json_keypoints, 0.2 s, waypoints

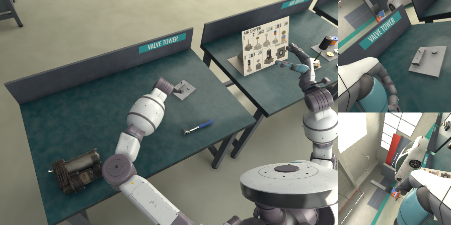R 562 -552 447, 96 27 10, 27 -96 4, 119, tips 21 -14 152, 30 130 154, 6 130 155. L 909 -115 71, 2 0 -100, -89 45 -2, 0, tips 24 -45 134, 28 -66 136, 9 -55 82. Base. Camera 209 401 1134, 45 -37 -81, -58 -81 5
{"right": {"points": [446.6, -584.5, 434.1, 542.9, -485.2, 444.1, 580.1, -619.0, 449.3], "thumb": [21.3, -13.6, 151.9], "index": [29.9, 129.6, 153.6], "middle": [5.7, 130.3, 154.5]}, "left": {"points": [906.3, -115.7, 190.6, 899.7, -110.8, 70.4, 917.5, -119.8, 70.8], "thumb": [23.9, -45.4, 133.7], "index": [27.6, -66.4, 136.2], "middle": [8.6, -54.5, 81.7]}, "base": [0.0, 0.0, 0.000]}

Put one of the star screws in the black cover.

{"right": {"points": [446.5, -584.0, 434.2, 542.9, -484.9, 444.1, 579.9, -618.8, 449.3]}, "left": {"points": [890.0, -64.1, 197.3, 882.0, -59.0, 77.2, 899.8, -68.0, 77.3], "thumb": [24.7, -49.1, 131.8], "index": [28.4, -62.1, 133.9], "middle": [8.6, -54.5, 81.6]}, "base": [0.1, 0.1, 0.000]}
